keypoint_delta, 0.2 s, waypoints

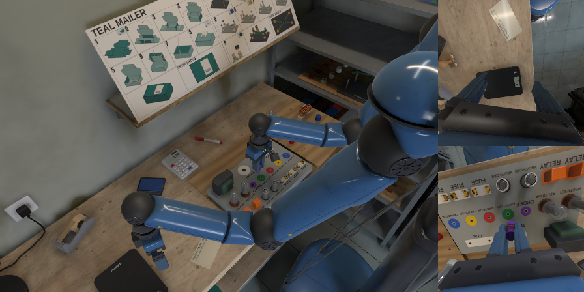R 90 942 766, 1 100 0, -72 1 -69, 18. L -231 835 387, 0 100 0, 40 0 -92, 94. Base. Camera 1880, -5 73 68, 100 7 0

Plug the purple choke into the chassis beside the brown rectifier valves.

R482506470487501487513500512 L500500500
